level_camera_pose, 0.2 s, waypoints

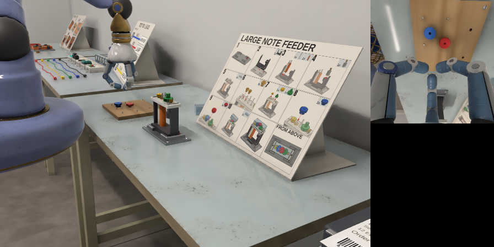R -197 257 1121, 0 100 0, 100 0 1, 15, tips 0 -15 132, 14 7 133, -14 8 132. Base. Camera 340, 0 32 95, 100 -1 0
R451564530500600500600500501015t500500500i500500500m500500500 B500500500

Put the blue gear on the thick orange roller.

R445568539500600500600500502015i499500500
